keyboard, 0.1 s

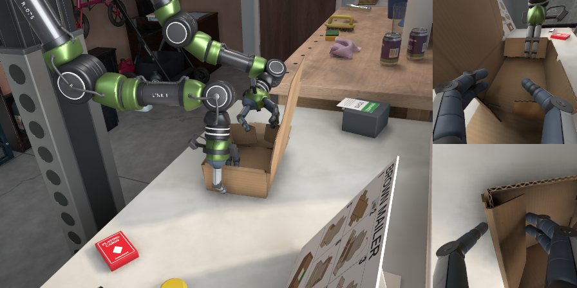R -18 571 835, 12 95 30, 35 -32 88, 63, tips 0 -38 145, 12 42 146, -12 43 146. L 89 519 1026, 0 31 -95, -98 20 6, 57, tips 0 38 146, 12 -37 146, -12 -36 146. Base. Camera 607, -4 49 87, 100 8 0

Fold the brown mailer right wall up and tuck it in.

R> d1 r2 i2 l1 index 0 -1 1 middle 0 -1 1 L> f2
